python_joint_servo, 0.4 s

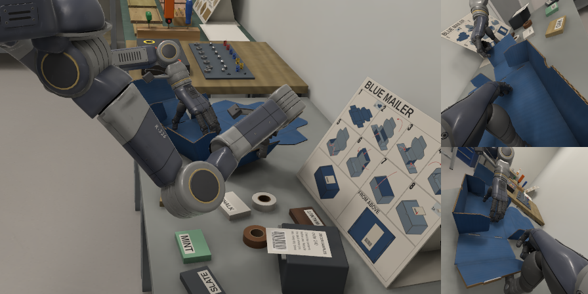R joints 53 48 -59 77 78 -70 -50, 563 -215 69, 12 17 -98, 58 79 21, 36, tips 15 12 112, 16 82 112, 6 43 75, -10 41 66, -22 39 60. L joints 16 49 -50 60 68 -75 -60, 550 24 11, 1 -3 -100, -12 99 -3, 96, tips 16 20 119, 21 -113 120, 4 -113 122, -12 -114 117, -28 -111 98. Torso joints 552. Base. Camera -312 -978 649, 62 64 -45, 74 -67 7
right.servo_j([0.922, 0.843, -1.030, 1.347, 1.358, -1.214, -0.875])
right.gripper.move(0.036)
right.move_thumb(0.015, 0.012, 0.112)
right.move_index(0.016, 0.082, 0.112)
right.move_middle(0.006, 0.043, 0.075)
right.move_ring(-0.010, 0.041, 0.066)
right.move_little(-0.022, 0.039, 0.060)
left.servo_j([0.277, 0.863, -0.867, 1.055, 1.191, -1.309, -1.040])
left.gripper.move(0.096)
left.move_thumb(0.016, 0.020, 0.119)
left.move_index(0.021, -0.113, 0.120)
left.move_middle(0.004, -0.113, 0.122)
left.move_ring(-0.012, -0.114, 0.117)
left.move_little(-0.028, -0.111, 0.098)
torso.move(0.552)
base.move(0.000, 0.000, 0.000)

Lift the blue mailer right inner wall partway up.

right.servo_j([0.817, 0.925, -1.016, 1.473, 1.294, -1.217, -0.602])
right.move_thumb(0.015, 0.011, 0.112)
right.move_middle(0.006, 0.044, 0.075)
right.move_ring(-0.010, 0.041, 0.065)
right.move_little(-0.021, 0.039, 0.060)
left.servo_j([0.266, 0.864, -0.879, 1.032, 1.174, -1.308, -1.033])
left.move_thumb(0.018, 0.016, 0.120)
left.move_middle(0.003, -0.105, 0.124)
base.move(0.000, 0.000, 0.001)
